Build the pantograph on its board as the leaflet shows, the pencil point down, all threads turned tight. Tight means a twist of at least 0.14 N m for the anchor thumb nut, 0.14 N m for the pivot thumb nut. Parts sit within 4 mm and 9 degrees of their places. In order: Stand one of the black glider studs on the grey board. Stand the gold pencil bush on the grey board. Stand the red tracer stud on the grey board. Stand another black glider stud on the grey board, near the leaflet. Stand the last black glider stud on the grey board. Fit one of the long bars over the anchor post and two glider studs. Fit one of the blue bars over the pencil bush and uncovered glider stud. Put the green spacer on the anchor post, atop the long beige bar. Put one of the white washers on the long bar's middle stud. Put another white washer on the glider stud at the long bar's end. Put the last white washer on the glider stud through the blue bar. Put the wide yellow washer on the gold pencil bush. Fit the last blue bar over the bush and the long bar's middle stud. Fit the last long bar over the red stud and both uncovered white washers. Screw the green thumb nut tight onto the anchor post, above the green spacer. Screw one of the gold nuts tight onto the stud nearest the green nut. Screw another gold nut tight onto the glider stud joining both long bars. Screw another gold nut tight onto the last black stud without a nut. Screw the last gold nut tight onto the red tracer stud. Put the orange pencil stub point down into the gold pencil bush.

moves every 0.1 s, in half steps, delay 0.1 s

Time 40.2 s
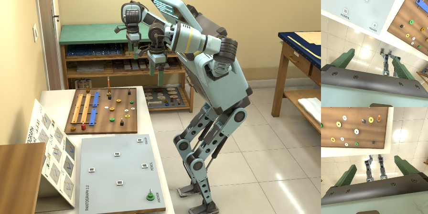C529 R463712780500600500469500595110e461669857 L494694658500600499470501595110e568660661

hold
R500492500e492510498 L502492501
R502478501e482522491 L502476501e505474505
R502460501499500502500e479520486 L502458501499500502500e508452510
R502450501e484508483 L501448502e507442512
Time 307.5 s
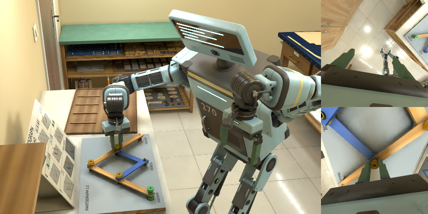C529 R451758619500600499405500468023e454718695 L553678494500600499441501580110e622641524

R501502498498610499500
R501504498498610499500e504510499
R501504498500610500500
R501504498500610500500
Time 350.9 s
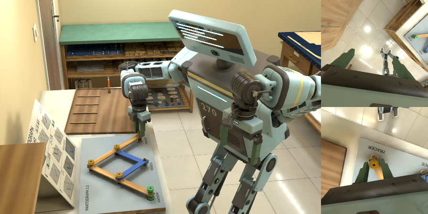C529 R475759647500600500563499422033e460713723 L553678494500600499441501580110e622641524

R500500500500396500500
R499502502500434500500
hold
R500498500
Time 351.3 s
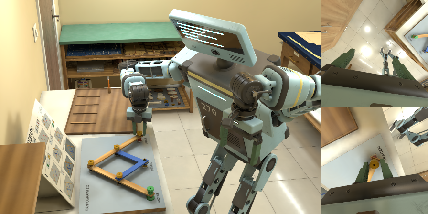C529 R475759647500600500600500492033e460711723 L553678494500600499441501580110e622641524

R502500499500500500500
R500500500500500500482
R500500500
hold
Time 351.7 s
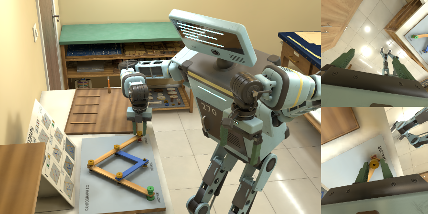C529 R475759647500600499600500494033e460711723 L553678494500600499441501580110e622641524

hold
R500500500500508500500
R500500500500546500500
R500500500500586500500
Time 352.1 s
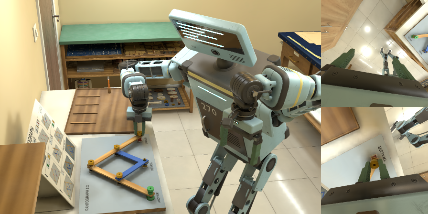C529 R475759647500600500600500491023e460711723 L553678494500600499441501580110e622641524

R500500500500606500500
R500500500498610499500
R501500498498610499500
R501500498500610500500e498500499
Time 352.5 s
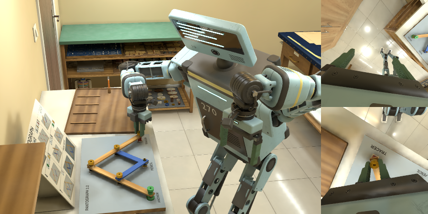C529 R475759647500600500576500435023e460713723 L553678494500600499441501580110e622641524

R501500498500612500500
R501500498498612499500
R501500498498610499500
R501500498498610499500
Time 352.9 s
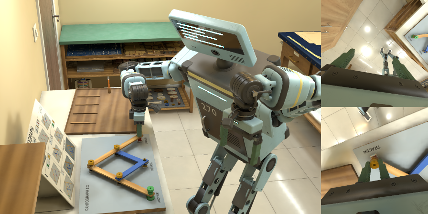C529 R475759647500600500492500400023e460713723 L553678494500600499441501580110e622641524

R501500496500610500500
R501500496500612500500
R501500496498612501500e500502500
R501500496498610501500
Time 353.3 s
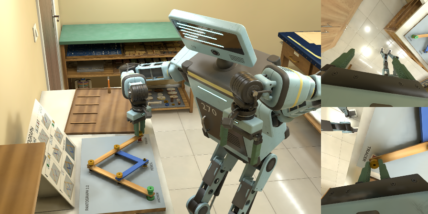C529 R475759647500600501428501430023e461715722 L553678494500600499441501580110e622641524

R499500498498610499500
R499500498498610499500
R499500498499610502500
R499500498499612502500
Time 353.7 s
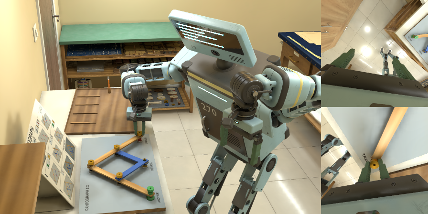C529 R475759647501600500401501516023e461716723 L553678494500600499441501580110e622641524

R499500498498612501500e502502501
R499502498498612501500
R499500498500612500500
R499500498500610500500
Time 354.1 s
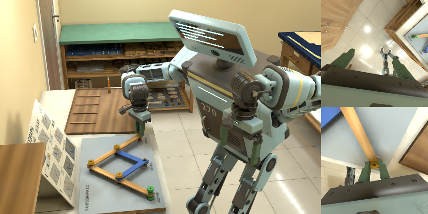C529 R475759647501600499445501584023e461718723 L553678494500600499441501580110e622641524

R498502499499610502500
R498502499499610502500
R498500499499610502500e502502501
R498500499500604500500
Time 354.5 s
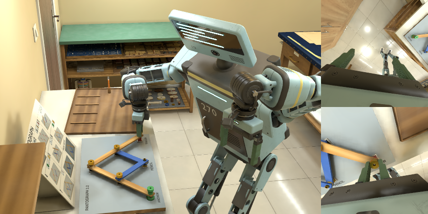C529 R475759647501600499525500597023e462720722 L554678494500600499441501580110e622641524

R498502499500566500500
hold
R500500500499504502500
hold
